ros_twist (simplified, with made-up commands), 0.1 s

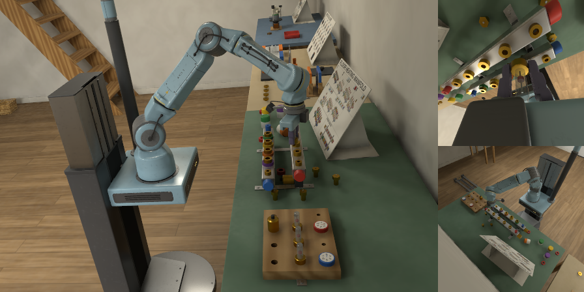R 584 -108 999, 0 1 -100, -38 -92 0, 27. Base. Camera 538 -1336 1591, -15 89 -44, 99 11 -11

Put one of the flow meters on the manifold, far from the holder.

twist: {linear: {x: 0.009, y: 0.273, z: 0.069}, angular: {x: 0.01, y: 0.01, z: 0.55}}
gripper: {position: 0.000}
cmd_vel: {linear: {x: 0.000, y: 0.000}, angular: {z: 0.00}}
